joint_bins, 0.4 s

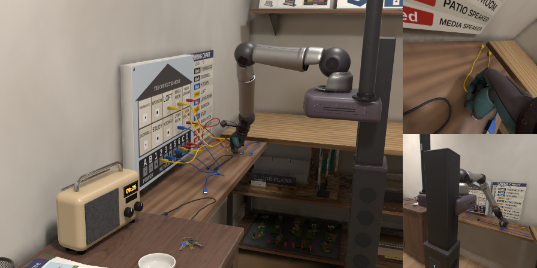R joints 6 87 -30 84 -2 -14 62, 520 -301 -5, 4 2 -100, 50 -87 0, 0, tips 18 37 106, 19 51 107, 7 44 63, -10 41 57, -22 41 52. Torso joints 865. Base. Camera -32 1818 624, 31 -92 -24, -95 -33 1

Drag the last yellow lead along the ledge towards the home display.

129 124 129 131 126 126 127 0 128 128 128 128 128 128 128 128 128 128 128 128 128 128 128 128 128 128 128
